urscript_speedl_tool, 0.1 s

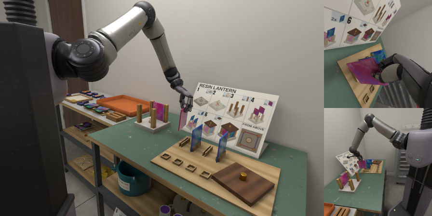R 120 268 816, -11 97 -24, 90 -1 -44, 1, tips 13 35 104, 18 48 105, 3 49 105, -9 34 56. Base. Camera 438, 1 31 95, 100 -4 0

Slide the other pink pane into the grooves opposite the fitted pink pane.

speedl(in_tool([0.128, -0.132, -0.116, -0.30, 0.00, -1.01]), a=5)
rq_move(254)
set_thumb([0.000, 0.000, 0.000])
set_index([0.000, 0.000, 0.000])
set_middle([0.000, 0.000, 0.000])
set_ring([0.000, 0.000, 0.000])
set_base([0.000, 0.000, 0.00])
